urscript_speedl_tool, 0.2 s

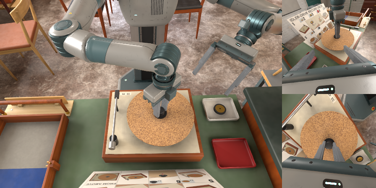R 52 595 361, 0 100 0, 73 0 68, 31. L 240 519 435, -61 57 -55, -67 0 74, 128. Base. Camera 1514, -3 80 60, 100 4 0

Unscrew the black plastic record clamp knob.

speedl(in_tool([-0.004, 0.000, -0.007, 0.00, 0.00, 0.26]), a=5) # right
rq_move(168) # right
speedl(in_tool([0.000, 0.000, 0.000, 0.00, 0.00, 0.00]), a=5) # left
rq_move(0) # left
set_base([0.000, 0.000, 0.00])
